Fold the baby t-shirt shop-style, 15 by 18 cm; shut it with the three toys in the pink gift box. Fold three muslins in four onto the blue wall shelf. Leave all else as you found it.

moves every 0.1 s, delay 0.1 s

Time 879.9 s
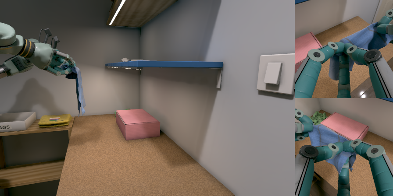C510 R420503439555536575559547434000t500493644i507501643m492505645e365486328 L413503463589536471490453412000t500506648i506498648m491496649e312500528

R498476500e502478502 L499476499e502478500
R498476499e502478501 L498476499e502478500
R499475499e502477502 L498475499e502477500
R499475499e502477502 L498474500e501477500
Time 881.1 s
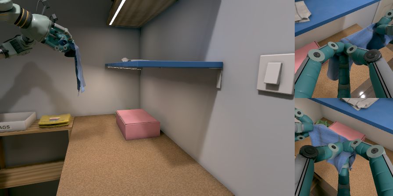C510 R420480439555536575559547434000t500493644i507501643m492505645e366461328 L413480463589536471490453412000t500506648i506498648m491496649e312475528

L499498500
R498497499
hold
hold
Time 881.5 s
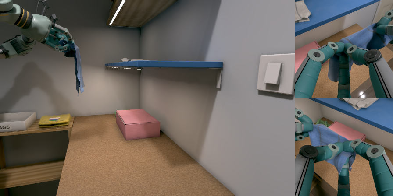C510 R420480439555536575559547434000t500493644i507501643m492505645e366461328 L413480463589536471490453412000t500506648i506498648m491496649e312475528

B502499500
B509495500
B520490500
B531485500
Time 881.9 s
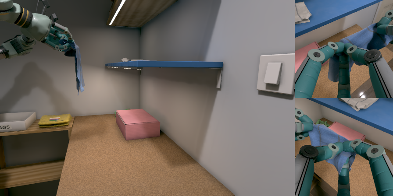C510 R422479439556536575559546434000t500493644i507501643m492505645e367461327 L414479463589535471490453412000t500506648i506498648m491496649e314475528

B540481500
B545478500
B546477500
B544478500
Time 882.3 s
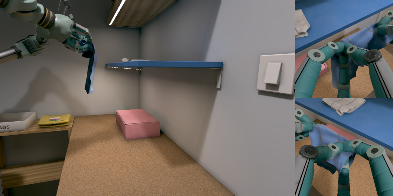C510 R444481436555537575558547434000t500493644i507501643m492505645e385462325 L436481460589536471491453412000t500506648i506498648m491496649e332475525

B539481500
B532485500
B522490500
B511495501
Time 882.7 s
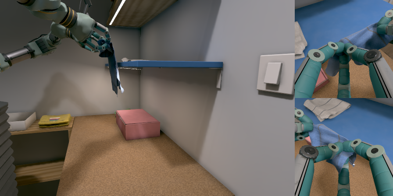C510 R461480433555536575559547434000t500493644i507501643m492505645e404461322 L453480456589536471490453412000t500506648i506498648m491496649e350475523

B507499501
B513500500
B524500499
B534500500
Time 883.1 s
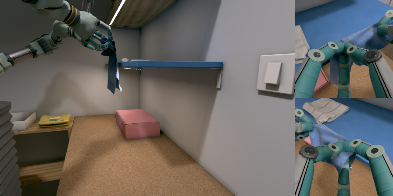C510 R462478434556536575559546434000t500493644i507501643m492505645e409461322 L455478458589535471490454412000t500506648i506498648m491496649e355474523

B541500500
B544500500
B542500500
B536500500
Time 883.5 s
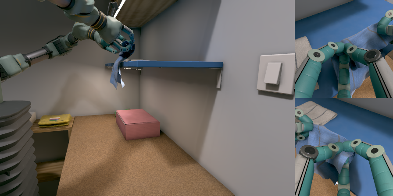C510 R484481440555537575558547434000t500493644i507501643m492505645e425462328 L476481464589536471491453412000t500506648i506498648m491496649e371475528

B526500500
B514500500
hold
hold
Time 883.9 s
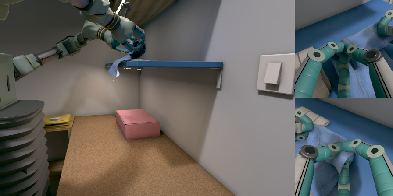C510 R491480443555537575559547434000t500493644i507501643m492505645e436461331 L484480467589536471490453412000t500506648i506498648m491496649e382474532

hold
hold
hold
hold
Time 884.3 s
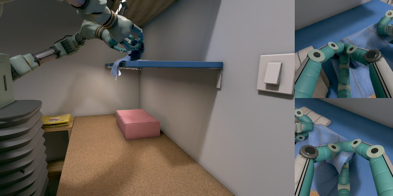C510 R490480442555536575559547434000t500493644i507501643m492505645e436461331 L482479466589536471490453412000t500506648i506498648m491496649e382475532

hold
hold
hold
hold
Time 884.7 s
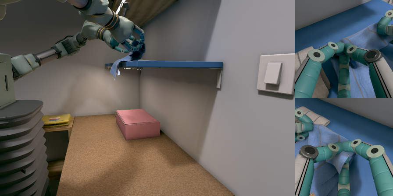C510 R491480443555536575559547434000t500493644i507501643m492505645e436461331 L483480466589536471490453412000t500506648i506498648m491496649e382475532

hold
hold
R501500500 L501500500
R503500501 L503500500
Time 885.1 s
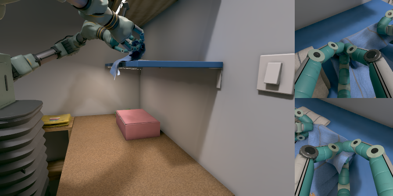C510 R491480443555536575559547434000t500493644i507501643m492505645e436461331 L483480466589536471490453412000t500506648i506498648m491496649e382475532

R508501502 L508501502
R512502502499501500500 L512502503500499501500
R517504503 L517504504
R520504504 L519504505501499501500
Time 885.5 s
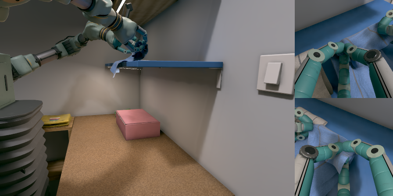C510 R496481444556537574558546433000t500493644i507501643m492505645e438462334 L488481467589537472491453412000t500506648i506498648m491496649e385476530

R521504505500501500500 L520504506
R520503505 L520504506500499500500
R520503505501501500500 L520504506
R520503505501501500500 L520503506500499499500
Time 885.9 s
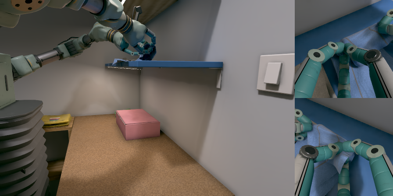C510 R503483445556537574558546433000t500493644i507501643m492505645e440464337 L495483470589537473492453412000t500506648i506498648m491496649e388477528

R521503506501501499500 L521503506500499499500
R521503506 L521503507
R521502506501502499500 L520502507500499498500
R520502506 L520501506500499498500
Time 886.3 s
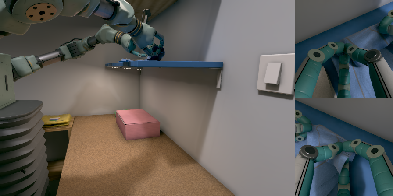C510 R512485448557536574557547433000t500493644i507501643m492505645e443468342 L504485472589537473493453412000t500506648i506498648m491496649e393480525

R520501507501502499500 L520501507500498498500
R520501507501501498500 L520500507
R520500507501501498500 L520500507499498499500
R520500506501502499500 L520499506
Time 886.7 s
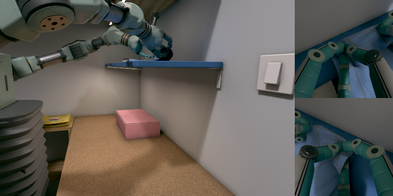C510 R520486451559535573557547432000t500493644i507501643m492505645e446471348 L512486475590535475494453412000t500506648i506498648m491496649e397482521

R518499506 L519499506500498499500
R515498505 L516499505
R510498504500501500500 L511499504
R506498502 L506498503
